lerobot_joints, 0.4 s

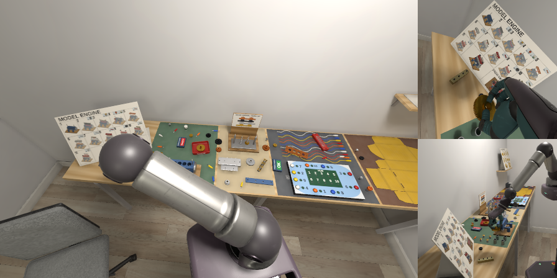R joints -55 60 -22 80 38 7 -12, 566 416 137, 2 1 -100, 90 43 2, 7, tips 18 32 106, 19 61 108, 7 45 62, -10 42 56, -22 42 51. Torso joints 859. Base. Camera 16 138 878, 61 -16 -78, -25 -97 0
{"j1.pos": -54.7, "j2.pos": 60.1, "j3.pos": -21.9, "j4.pos": 79.5, "j5.pos": 37.9, "j6.pos": 7.2, "j7.pos": -12.4, "grip.pos": 7, "thumb_x.pos": 17.8, "thumb_y.pos": 31.5, "thumb_z.pos": 106.3, "index_x.pos": 18.7, "index_y.pos": 61.3, "index_z.pos": 108.0, "middle_x.pos": 6.5, "middle_y.pos": 45.0, "middle_z.pos": 62.5, "ring_x.pos": -9.9, "ring_y.pos": 42.1, "ring_z.pos": 56.2, "little_x.pos": -21.7, "little_y.pos": 41.5, "little_z.pos": 51.2, "t1.pos": 858.7, "forward.pos": 0.0, "left.pos": 0.0, "turn_left.pos": 0.0}

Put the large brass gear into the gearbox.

{"j1.pos": -35.7, "j2.pos": 46.8, "j3.pos": -7.0, "j4.pos": 93.9, "j5.pos": 31.7, "j6.pos": 1.7, "j7.pos": -24.5, "grip.pos": 0, "thumb_x.pos": 18.5, "thumb_y.pos": 40.9, "thumb_z.pos": 101.6, "index_x.pos": 20.3, "index_y.pos": 50.3, "index_z.pos": 102.1, "middle_x.pos": 6.5, "middle_y.pos": 45.0, "middle_z.pos": 62.4, "ring_x.pos": -10.1, "ring_y.pos": 42.2, "ring_z.pos": 56.1, "little_x.pos": -21.1, "little_y.pos": 41.1, "little_z.pos": 51.4, "t1.pos": 858.5, "forward.pos": 0.0, "left.pos": 0.0, "turn_left.pos": 0.0}
